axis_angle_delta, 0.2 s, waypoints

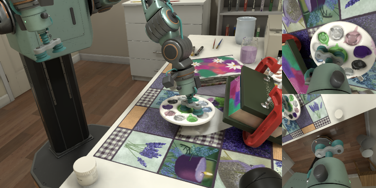R 549 -210 1038, 6 12 -99, 29 -95 -9, 40. L 711 100 801, 33 -2 -95, -94 2 -33, 0. Camera 1076 -395 1206, -67 56 -48, 67 74 -8

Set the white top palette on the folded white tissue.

right position: 0.0 0.0 0.0
left position: 1.2 3.3 -1.4; rotation: 0.11 -0.44 0.89 1.0
